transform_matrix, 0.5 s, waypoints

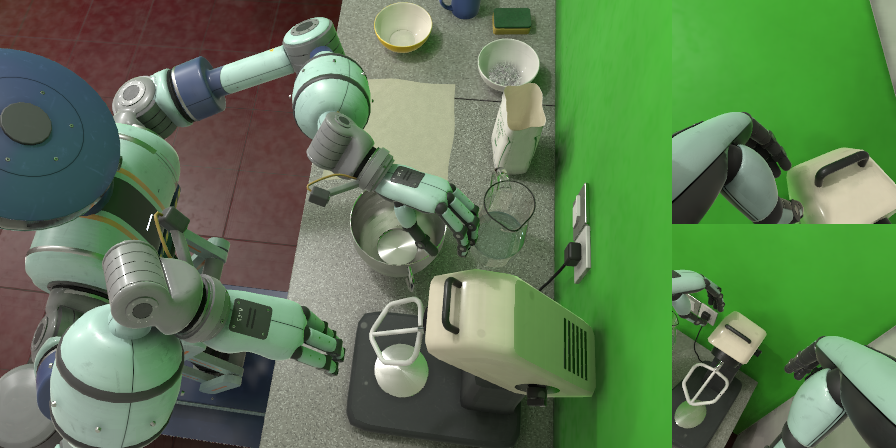R 453 -247 636, 0 0 -100, 100 0 0, 96, tips 15 -12 123, 21 106 124, 4 106 125, -13 107 122. L 635 -53 507, 48 -43 -77, -83 8 -56, 34, tips 15 -22 125, 21 -71 125, 5 -71 125, -13 -72 122. Camera 593 -426 1360, -13 41 -90, 99 15 -7
right matrix: 0.002 1.000 0.000 0.453 1.000 -0.002 -0.003 -0.247 -0.003 0.000 -1.000 0.636; gripper: 0.096; thumb: 0.015 -0.012 0.123; index: 0.021 0.106 0.124; middle: 0.004 0.106 0.125; ring: -0.013 0.107 0.122
left matrix: -0.300 -0.827 0.476 0.635 -0.899 0.079 -0.431 -0.053 0.319 -0.557 -0.767 0.507; gripper: 0.034; thumb: 0.015 -0.022 0.125; index: 0.021 -0.071 0.125; middle: 0.005 -0.071 0.125; ring: -0.013 -0.072 0.122

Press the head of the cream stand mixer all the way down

right matrix: 0.002 1.000 0.000 0.452 1.000 -0.002 -0.002 -0.247 -0.002 0.000 -1.000 0.636
left matrix: -0.241 -0.854 0.460 0.648 -0.896 0.014 -0.444 -0.080 0.373 -0.519 -0.769 0.541
